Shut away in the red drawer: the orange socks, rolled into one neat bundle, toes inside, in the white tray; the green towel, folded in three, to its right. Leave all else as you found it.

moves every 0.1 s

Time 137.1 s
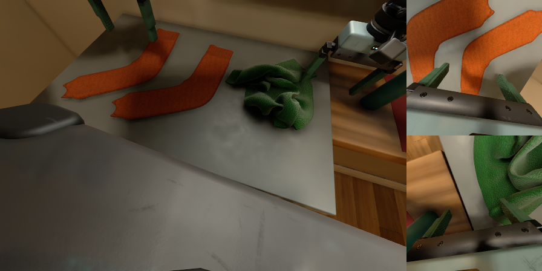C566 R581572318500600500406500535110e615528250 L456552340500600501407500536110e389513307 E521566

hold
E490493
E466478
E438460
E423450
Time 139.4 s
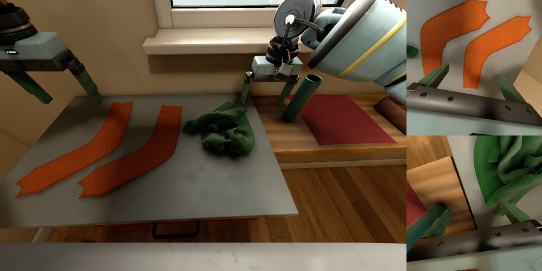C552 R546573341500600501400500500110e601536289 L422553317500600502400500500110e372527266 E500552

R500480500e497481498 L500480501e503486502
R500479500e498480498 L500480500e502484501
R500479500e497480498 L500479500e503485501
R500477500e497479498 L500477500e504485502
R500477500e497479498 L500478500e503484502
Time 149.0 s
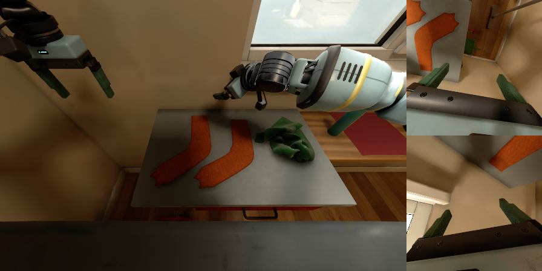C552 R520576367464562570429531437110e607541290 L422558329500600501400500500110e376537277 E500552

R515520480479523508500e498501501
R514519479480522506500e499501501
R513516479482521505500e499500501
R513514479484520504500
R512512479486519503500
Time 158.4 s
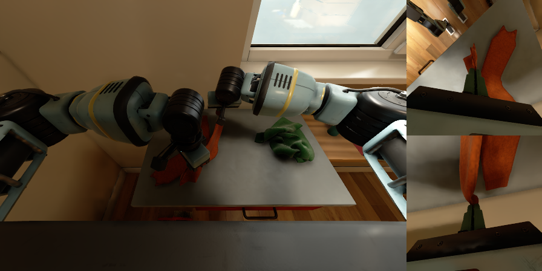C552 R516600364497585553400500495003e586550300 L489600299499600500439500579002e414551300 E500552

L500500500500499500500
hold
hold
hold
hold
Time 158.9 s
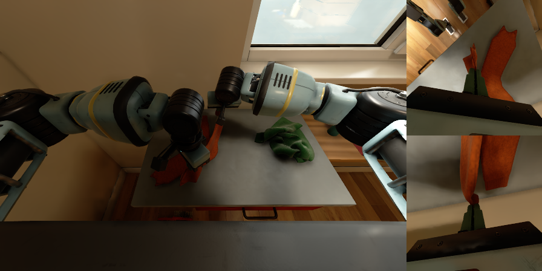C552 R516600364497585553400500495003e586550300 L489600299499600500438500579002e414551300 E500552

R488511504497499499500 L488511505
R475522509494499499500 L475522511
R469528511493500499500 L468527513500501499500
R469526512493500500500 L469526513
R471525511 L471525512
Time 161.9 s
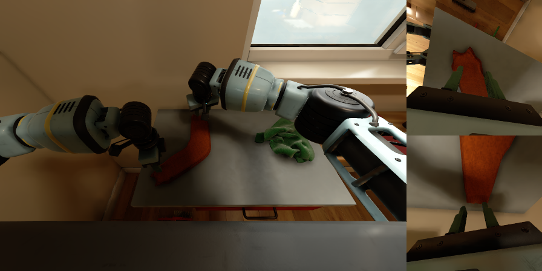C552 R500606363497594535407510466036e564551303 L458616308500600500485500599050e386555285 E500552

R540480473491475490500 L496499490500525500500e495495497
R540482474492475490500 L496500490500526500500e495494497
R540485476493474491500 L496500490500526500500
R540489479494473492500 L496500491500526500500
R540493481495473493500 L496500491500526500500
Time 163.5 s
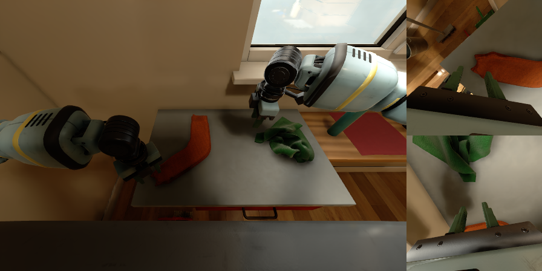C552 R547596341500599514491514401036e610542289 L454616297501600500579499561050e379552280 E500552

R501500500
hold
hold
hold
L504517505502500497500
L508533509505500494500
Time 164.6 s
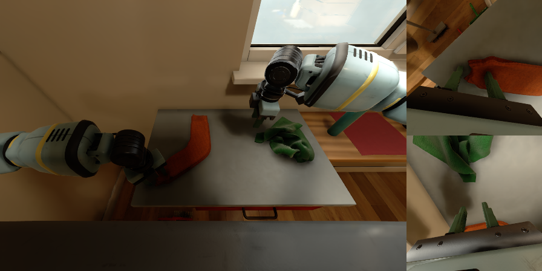C552 R547595341500599514491514401036e610542289 L456627299506600505579492561050e380558280 E500552

hold
L500501500500500500460
L500501500500500500460
L500501500500500500460
L499502499500500500465
L499502499
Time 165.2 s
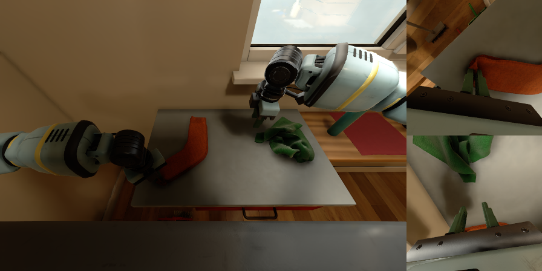C552 R547595341500599514491514401036e610542289 L456627300506600506579491561004e380558280 E500552

hold
hold
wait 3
L504492504492500508500
L510481508486500516500
R501500501 L517477512485501518500
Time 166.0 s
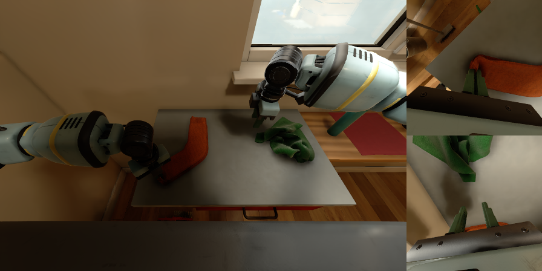C552 R547595341501599514491514401036e610542289 L458623301495600495579507561003e388556287 E500552

L519481514487501517500
L520488515488500516500
L520495515489500515500
L520503514490501514500
L519509513492501512500e549500512
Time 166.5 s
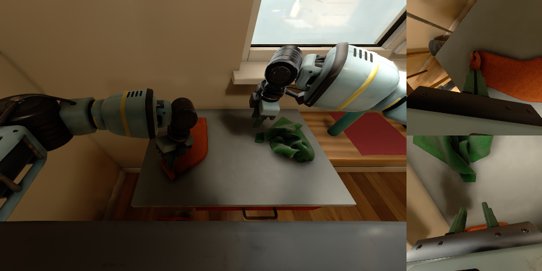C552 R547595341501599514491514401036e610542289 L469618309467591473572543555003e416554300 E500552

L515515511494500509500e543498508
L512515510496500506500e534502504
L507510506498500503500e520504502
hold
hold
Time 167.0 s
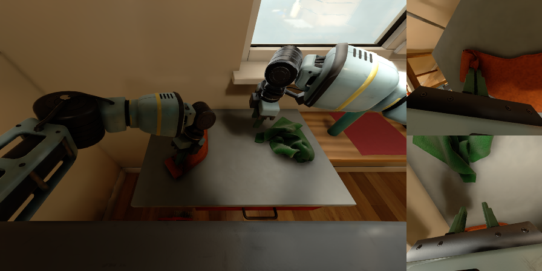C552 R547595340501599514491514401036e610542289 L474624313458584467567554551003e431554303 E500552

hold
L500501500
L500501500500500500540
hold
hold
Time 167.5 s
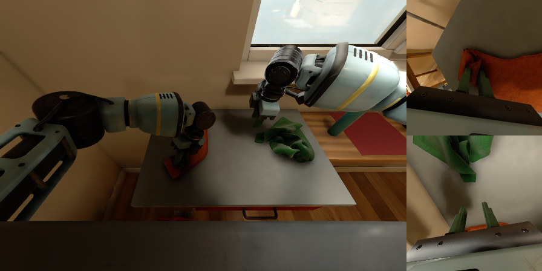C552 R547595341500599514491514401036e610542289 L474624313458584467567554551025e431554303 E500552

hold
hold
hold
L500501500
L501489501499500501500e502490501
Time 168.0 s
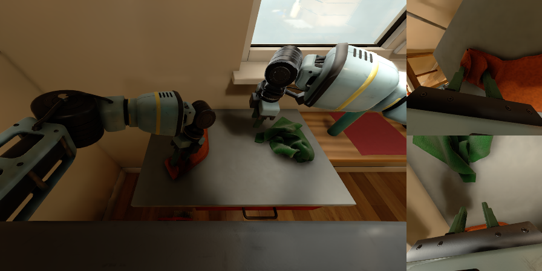C552 R547595341500599514491514401036e610542289 L474623313458584467567553551043e430554303 E500552

L500478501500500501500e500483502
L498478499506500494500e480481500
L494487496511499485500e457485495
L490493494515499480500
L487497491516500479500
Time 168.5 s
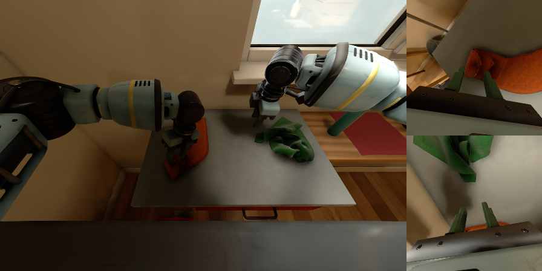C552 R547595341500599514491514401036e610542289 L472615312474594480575533558043e416546301 E500552

L487498490516500478500
L489497491514500480500
L494498494508500489500
hold
L501501501500500500500
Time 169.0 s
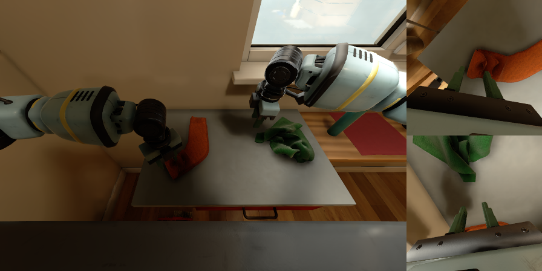C552 R547595341501599514491514401036e610542289 L468614308500600500579500561043e395546292 E500552

hold
L499503499500502499500
L498511496503508495500
L498520495504512493500
L498525497503509495500
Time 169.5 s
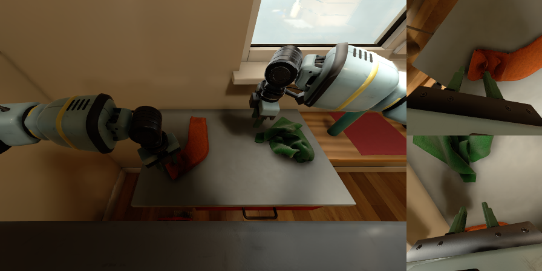C552 R547595341500599514491514401036e610542289 L467618307506600503585494553043e391549290 E500552

L499524499
L500519500e503507501
L501513500
L500506500
hold
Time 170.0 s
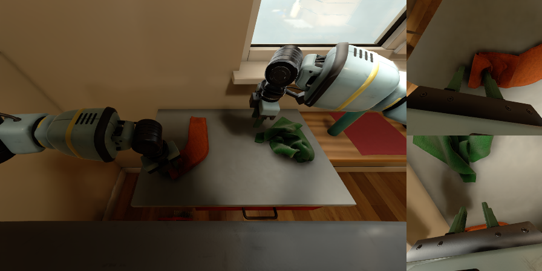C552 R547595341500599514491514401036e610542289 L467626307508600504586491550043e391553289 E500552

hold
hold
L500502500499500501460
L500502500499500501460
L499503500500500501463
L499503499
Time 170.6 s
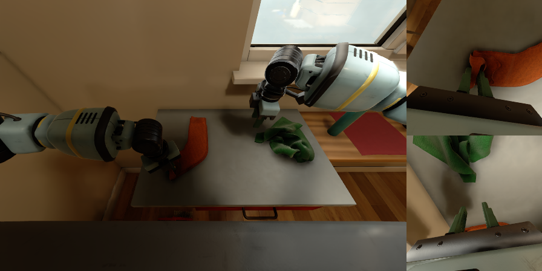C552 R547595341500599514491514401036e610542289 L467626308508600505586491550009e391553289 E500552

hold
hold
hold
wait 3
L503492503494496508500
L508481508490493514500
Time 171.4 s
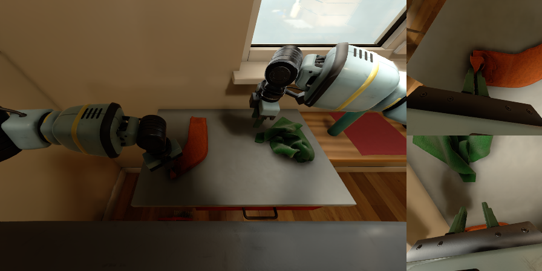C552 R547595341501599514491514401036e610542289 L468624309500600500584500554004e394552291 E500552

L513476512489491516500
L515477513489490515500
L517482515490488513500
L518487517491487512500
L519495517491487511500
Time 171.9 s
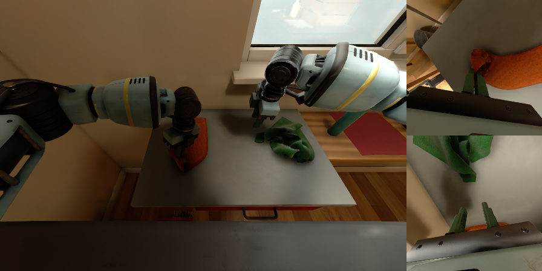C552 R547595341501599514491514401036e610542289 L477614317478595478567531567004e417547301 E500552

L519502517490487510500
L517510515491487508500
L515514514493489506500
L513516512495491505500
L511516511496493504500
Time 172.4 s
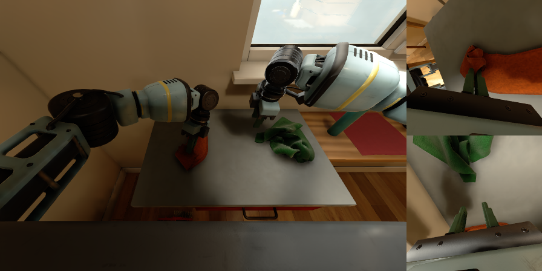C552 R547595340501599514491514401036e610542289 L485620324473587459548549572004e439553303 E500552

L506511506
L502504502
L500500501500500500500
hold
hold
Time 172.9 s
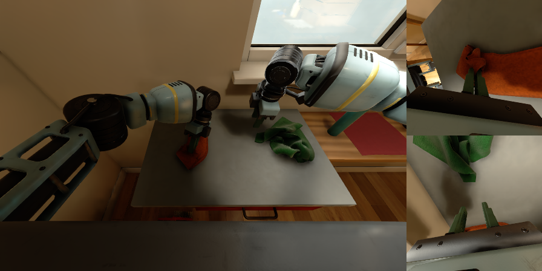C552 R547595341500599514491514401036e610542289 L486622325473586457546551573004e444556302 E500552

L500500499500500500540
L500500499500500500540
L500500500500499500540
L500500501500499500528
L500500500500500500500
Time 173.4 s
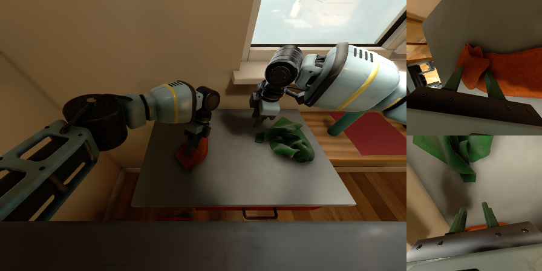C552 R547595341500599514491514401036e610542289 L486622325473586457546551573050e444556302 E500552

hold
L500498500
L500486500499498501500e500490501
L500474500499497500500e496483503
L497477498505502496500
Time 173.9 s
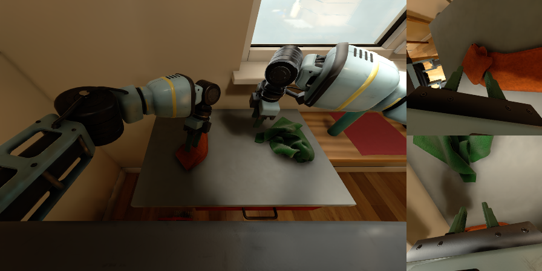C552 R547595341500599514491514401036e610542289 L486615325474586457545550574050e443552303 E500552

L493487494512507491500
L488492490515509488500
L485497487516510486500
L484500485517511485500
L483499484518512485500
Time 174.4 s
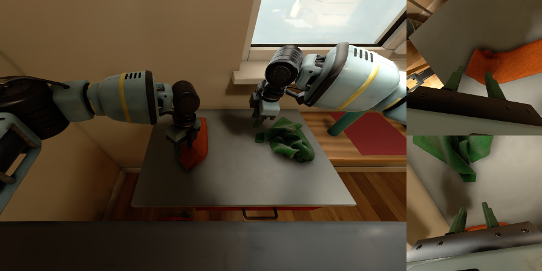C552 R547595340500599514491514401036e610542289 L479612319492599489567514573050e416545301 E500552

L486499485516511487500
L493499491
hold
hold
hold
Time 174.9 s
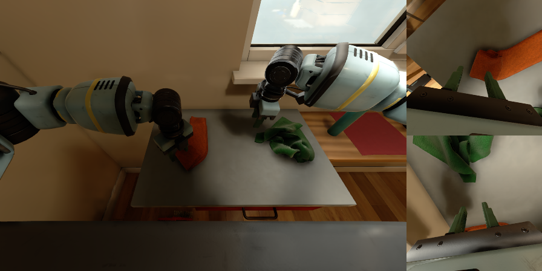C552 R547595340500599514491514401036e610542289 L477612316500600500573500569050e403545297 E500552

L504512500503507497500
L507524500505512494500e497511498
L505528500503509495500
L502525500
L500520500
